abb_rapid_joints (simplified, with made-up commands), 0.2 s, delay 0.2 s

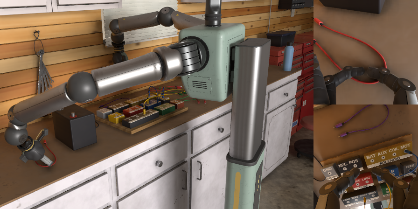R joints 110 12 -133 50 -75 38 -119, 688 -239 202, -2 -4 -100, -44 -90 5, 23, tips 0 -21 145, 23 102 129, 0 19 146, -23 98 133. L joints 77 54 -106 48 -52 47 89, 604 444 8, 17 -58 -80, -97 3 -23, 4, tips 0 11 129, 23 -99 132, 0 -10 130, -23 -102 129. Torso joints 829. Base. Camera -381 1207 658, 47 -82 -33, -87 -50 -2
T_ROB_R: MoveAbsJ [110.2,11.7,-133.2,49.9,-75.3,38.4,-119.1], v10, fine, tool0;
T_ROB_R: g_MoveTo 23.2;
T_ROB_R: Set_thumb [0.0,-21.4,144.9];
T_ROB_R: Set_index [23.0,102.4,129.4];
T_ROB_R: Set_middle [0.0,19.5,146.5];
T_ROB_R: Set_ring [-23.0,98.2,133.0];
T_ROB_L: MoveAbsJ [76.9,53.7,-106.2,48.0,-51.6,46.7,88.8], v10, fine, tool0;
T_ROB_L: g_MoveTo 3.5;
T_ROB_L: Set_thumb [0.0,11.5,128.8];
T_ROB_L: Set_index [23.0,-99.5,131.9];
T_ROB_L: Set_middle [0.0,-9.8,130.2];
T_ROB_L: Set_ring [-23.0,-102.4,129.2];
Set_torso [829.4];
Set_base [0.0,0.0,0.0];

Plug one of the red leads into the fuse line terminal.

T_ROB_R: MoveAbsJ [110.1,11.6,-133.3,49.7,-75.3,38.4,-119.2], v10, fine, tool0;
T_ROB_R: g_MoveTo 24.0;
T_ROB_R: Set_thumb [0.0,-21.3,145.3];
T_ROB_R: Set_index [23.0,102.5,129.2];
T_ROB_R: Set_middle [0.0,20.4,146.1];
T_ROB_R: Set_ring [-23.0,102.7,128.5];
T_ROB_L: MoveAbsJ [76.6,59.8,-107.6,50.0,-52.8,48.8,83.8], v200, fine, tool0;
T_ROB_L: g_MoveTo 6.7;
T_ROB_L: Set_thumb [0.0,13.9,129.7];
T_ROB_L: Set_index [23.0,-103.6,128.0];
T_ROB_L: Set_middle [0.0,-10.4,130.5];
T_ROB_L: Set_ring [-23.0,-102.2,129.4];
